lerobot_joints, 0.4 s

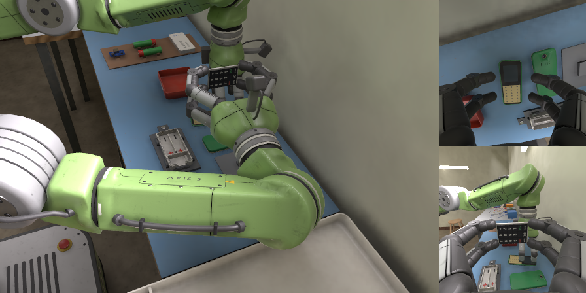R joints 26 0 91 1 149 -140 57, 538 -160 204, 12 99 6, 99 -12 1, 47, tips 18 -32 134, 18 31 134, -18 31 134, -18 -31 134. L joints -24 34 58 14 48 -128 144, 608 -42 43, 3 -5 -100, -28 -96 3, 53, tips 18 35 134, 18 -34 134, -18 -34 134, -18 34 134. Torso joints 562. Base. Camera 332 -585 513, 32 63 -71, 92 -40 5
{"right_j1.pos": 26.3, "right_j2.pos": -0.2, "right_j3.pos": 90.6, "right_j4.pos": 1.4, "right_j5.pos": 148.7, "right_j6.pos": -140.4, "right_j7.pos": 56.6, "right_grip.pos": 37, "right_thumb_x.pos": 18.5, "right_thumb_y.pos": -31.8, "right_thumb_z.pos": 134.0, "right_index_x.pos": 18.4, "right_index_y.pos": 30.8, "right_index_z.pos": 133.8, "right_middle_x.pos": -18.4, "right_middle_y.pos": 31.0, "right_middle_z.pos": 133.9, "right_ring_x.pos": -18.4, "right_ring_y.pos": -31.0, "right_ring_z.pos": 134.1, "left_j1.pos": -23.7, "left_j2.pos": 33.7, "left_j3.pos": 58.1, "left_j4.pos": 13.7, "left_j5.pos": 47.6, "left_j6.pos": -128.4, "left_j7.pos": 143.9, "left_grip.pos": 42, "left_thumb_x.pos": 18.4, "left_thumb_y.pos": 34.8, "left_thumb_z.pos": 133.9, "left_index_x.pos": 18.4, "left_index_y.pos": -34.1, "left_index_z.pos": 134.0, "left_middle_x.pos": -18.4, "left_middle_y.pos": -34.0, "left_middle_z.pos": 134.1, "left_ring_x.pos": -18.4, "left_ring_y.pos": 34.3, "left_ring_z.pos": 134.0, "t1.pos": 562.0, "forward.pos": 0.0, "left.pos": 0.0, "turn_left.pos": 0.0}

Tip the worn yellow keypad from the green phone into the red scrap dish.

{"right_j1.pos": 25.7, "right_j2.pos": -2.5, "right_j3.pos": 89.7, "right_j4.pos": 1.3, "right_j5.pos": 155.3, "right_j6.pos": -139.3, "right_j7.pos": 55.7, "right_grip.pos": 34, "right_thumb_x.pos": 18.5, "right_thumb_y.pos": -30.7, "right_thumb_z.pos": 134.5, "right_index_x.pos": 18.4, "right_index_y.pos": 28.9, "right_index_z.pos": 133.2, "right_middle_x.pos": -18.4, "right_middle_y.pos": 28.4, "right_middle_z.pos": 133.1, "right_ring_x.pos": -18.4, "right_ring_y.pos": -28.6, "right_ring_z.pos": 133.5, "left_j1.pos": -24.2, "left_j2.pos": 37.9, "left_j3.pos": 52.5, "left_j4.pos": 14.1, "left_j5.pos": 47.7, "left_j6.pos": -131.3, "left_j7.pos": 150.0, "left_grip.pos": 42, "left_thumb_x.pos": 18.4, "left_thumb_y.pos": 34.8, "left_thumb_z.pos": 133.9, "left_index_x.pos": 18.4, "left_index_y.pos": -34.3, "left_index_z.pos": 134.0, "left_middle_x.pos": -18.4, "left_middle_y.pos": -34.3, "left_middle_z.pos": 134.2, "left_ring_x.pos": -18.4, "left_ring_y.pos": 34.2, "left_ring_z.pos": 134.1, "t1.pos": 563.8, "forward.pos": 0.0, "left.pos": 0.0, "turn_left.pos": 0.0}
